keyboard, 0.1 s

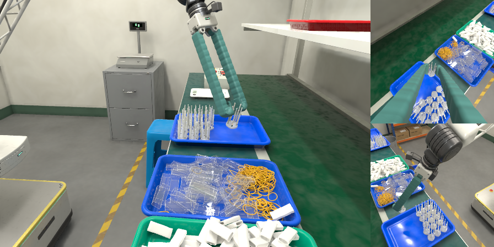R 156 263 752, 35 87 -35, -81 9 -58, 34. Camera 413, 0 39 92, 100 -1 0

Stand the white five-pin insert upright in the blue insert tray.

> d12 f10 w17 k4 l1 x6
